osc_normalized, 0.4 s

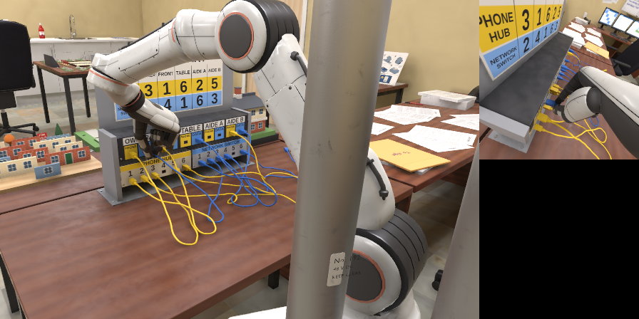R 711 269 148, 27 12 -96, 41 -91 -1, 0, tips 19 59 175, 23 79 179, 9 62 91, -14 58 81, -30 58 73. Base. Camera -304 305 508, 90 -26 -36, -27 -96 2

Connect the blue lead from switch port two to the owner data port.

[0.032, 0.030, 0.006, 0.000, 0.000, 0.000, 1.00, 0.000, 0.000, 0.000, 0.000, 0.000, 0.000, 0.000, 0.007, -0.008, -0.003, 0.019, -0.012, -0.004, 0.006, -0.010, 0.000, 0.000, 0.000]
